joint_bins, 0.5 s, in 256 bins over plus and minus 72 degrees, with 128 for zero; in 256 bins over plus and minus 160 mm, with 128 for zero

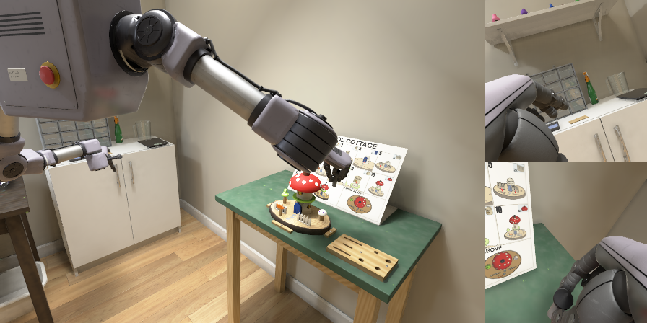R joints -20 60 110 16 -82 116, 386 -602 195, 23 0 -97, 2 -100 0, 1, tips 15 36 124, 22 59 125, 5 45 63, -12 42 56, -28 40 51. L joints -10 24 100 127 44 -81, 500 453 108, 65 29 -70, -39 -66 -64, 96, tips 15 12 123, 26 -105 124, 5 -106 125, -16 -106 122, -40 -102 103. Torso joints 640. Base. Camera -464 -554 528, 90 29 -33, 31 -95 1

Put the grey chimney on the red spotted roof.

156 92 134 105 111 83 0 128 128 128 128 128 128 128 128 128 128 128 128 128 128 128 128 128 128 128 128 128 255 128 128 128 128 128 128 128 128 128 128 128 128 128 128 128 128 128 128 128
